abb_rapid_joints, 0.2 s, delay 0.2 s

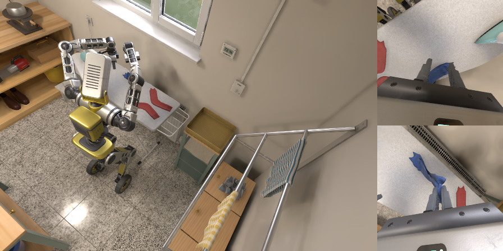R joints 122 -17 -106 35 -63 90 1, 535 97 1090, 27 3 -96, 73 -66 19, 8. L joints -40 140 53 91 126 -90 -3, 449 234 1063, 1 0 -100, 67 74 1, 40. Torso joints 328. Base. Camera -514 -780 2195, 58 16 -80, 48 -86 18
T_ROB_R: MoveAbsJ [121.7,-16.9,-106.4,34.9,-63.1,89.8,0.9], vmax, fine, tool0;
T_ROB_R: g_MoveTo 7.8;
T_ROB_L: MoveAbsJ [-39.9,140.2,53.5,90.6,125.8,-90.2,-3.3], vmax, fine, tool0;
T_ROB_L: g_MoveTo 40.0;
Set_torso [328.3];
Set_base [0.0,0.0,0.0];

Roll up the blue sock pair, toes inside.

T_ROB_R: MoveAbsJ [126.9,-13.5,-106.3,39.1,-62.7,85.8,-12.9], vmax, fine, tool0;
T_ROB_R: g_MoveTo 7.4;
T_ROB_L: MoveAbsJ [-39.9,140.2,53.4,90.8,125.8,-90.1,-3.2], vmax, fine, tool0;
Set_torso [329.1];
Set_base [0.1,0.0,0.0];
